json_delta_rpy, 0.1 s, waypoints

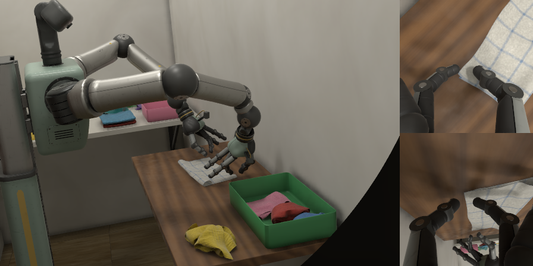R 600 -176 30, -9 42 -90, -100 -2 9, 20, tips 0 -19 145, 23 103 129, 0 18 146, -23 103 129. L 576 72 36, 31 -43 -85, -81 -58 0, 20, tips 0 19 144, 23 -102 129, 0 -18 146, -23 -102 129. Base. Camera -3 -1859 686, 27 92 -27, 95 -30 -9

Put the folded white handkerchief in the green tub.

{"right": {"position": {"x": -0.3, "y": -2.9, "z": 7.2}, "grip": 0.17, "thumb": {"thumb_x": 0.0, "thumb_y": -0.1, "thumb_z": 0.1}, "index": {"index_x": 0.0, "index_y": -1.0, "index_z": 0.2}, "middle": {"middle_x": 0.0, "middle_y": 0.0, "middle_z": 0.1}, "ring": {"ring_x": 0.0, "ring_y": 0.8, "ring_z": -0.5}}, "left": {"position": {"x": -0.5, "y": 2.6, "z": 7.0}, "rotation": {"roll": -1.0, "pitch": 1.6, "yaw": 1.4}, "grip": 0.17, "thumb": {"thumb_x": 0.0, "thumb_y": 0.3, "thumb_z": 0.0}, "index": {"index_x": 0.0, "index_y": -0.7, "index_z": -0.5}, "middle": {"middle_x": 0.0, "middle_y": -0.7, "middle_z": -0.9}, "ring": {"ring_x": 0.0, "ring_y": 0.0, "ring_z": 0.6}}, "base": {"forward": -0.1, "left": -0.2, "turn_left": -0.1}}
